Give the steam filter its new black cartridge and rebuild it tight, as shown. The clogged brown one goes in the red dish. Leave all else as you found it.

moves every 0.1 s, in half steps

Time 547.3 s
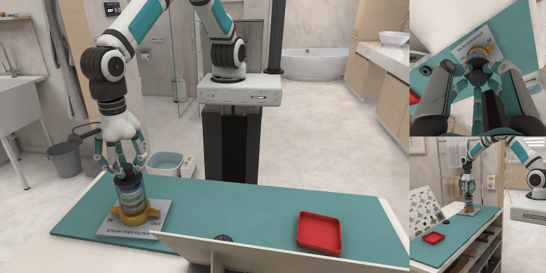C527 R446587385501600500509500600042t500471646i528491647m517523647r483523647l472491647e490477464

Rt500505500i495502500m497495500r503496500l505501500
Rt500505500i495502500m497496500r503496500l506501500
Rt500502499i496501498m497496498r502497498l504501498
Rt500506497i491503495m494492495r505493495l508503495
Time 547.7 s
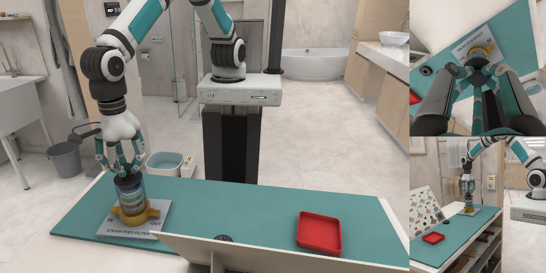C527 R446587385501600500509500600033t500476647i524492647m515520648r485520647l477492647e490477464

Rt500510494i486504492m491488491r509488492l513504492
R499498502500494500500t500510495m491488492l513504493
R499496502500458500500t500510495i486505493m491488492l514504493
R499494502499418502500t500509496i488504494m492488493r508490494l512504494
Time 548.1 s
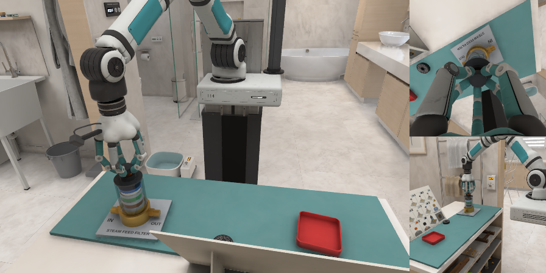C527 R446587385501600500495500600031t500477646i522493646m513519646r485518646l478493646e490477464

R499496502499402502500
R499496502500400500500t500510495i485504493m491486492r510489493l514505493
R499496502500400500500t500512494i483505491m490485490r512487491l516506491
R499496502500400500500t500513493i482505490m489483489r513486490l518507490
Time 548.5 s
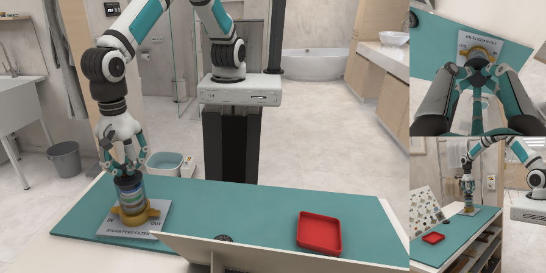C527 R446587385500600500428500569030t500477646i522493646m513519646r485518646l478493646e490477464

R499494502500398500500
R499494502500398500500
R499494502500400500500
R499496502500400500500
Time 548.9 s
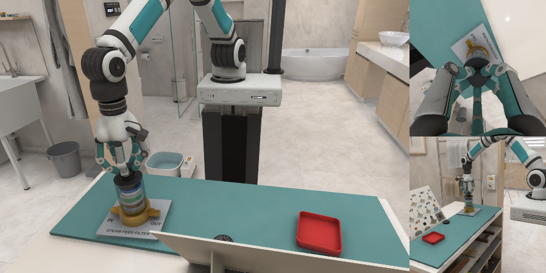C527 R446587385500600500400500498030t500477646i522493646m513519646r486518645l478493645e490477464

R499496502500398500500
R499494502500398500500
R499494502500400500500
R499496502500400500500
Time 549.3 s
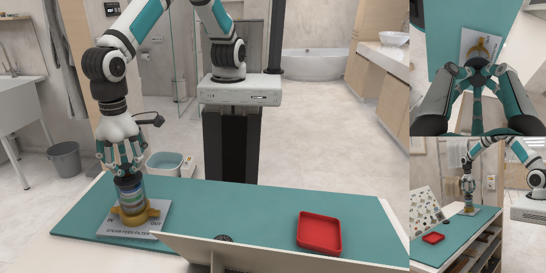C527 R446587385499600500430500428030t500477646i522493646m514519646r486518645l478493645e490477464

R499496502500398500500
R499494502500398500500
R499494502501400498500
R499496502501400498500
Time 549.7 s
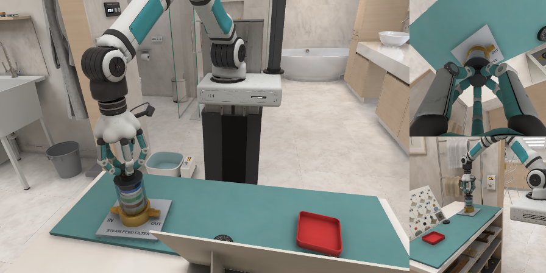C527 R446587385500600500501500400030t500477646i522493646m514519646r486518645l478493645e490477464

R499496502498398499500
R501494503498398499500
R501494503500400500500
R501496503500400500500
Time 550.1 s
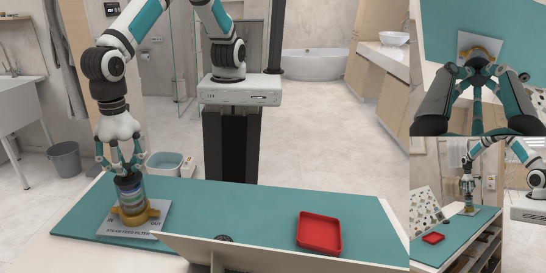C527 R446587385500600500571500429030t500477645i522493646m514519646r486518645l478493645e490477464

R501496503500398500500
R501494503500398500500
R501494503500400500500
R501496503500400500500
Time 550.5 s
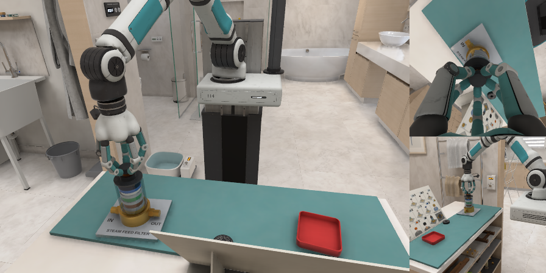C527 R446587385500600500600500499030t500477645i522493646m514519646r486518645l478493645e490477464

R501496503500398500500
R501494503500406500500
R499494502500442500500
hold
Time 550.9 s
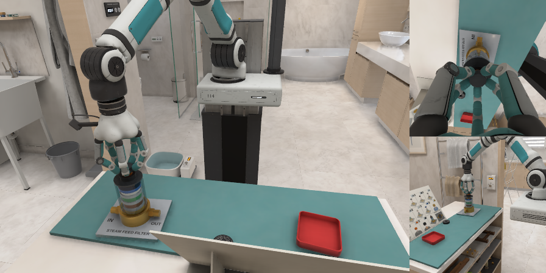C527 R446587385500600500581500559030t500477645i522493646m514519646r486518645l478493645e490477464

Rt500511495i484504492m491485492r511489493l514504493
Rt500509496i487503494m493488494r509492495l511503495
R501496503m492488493
hold
Rt500505498i493502497m496494497r505495497l506502497
Rt500501500i500501500m500500501r500499500l501500500
Rt500499500i501500500m500501500r500501500l499500500
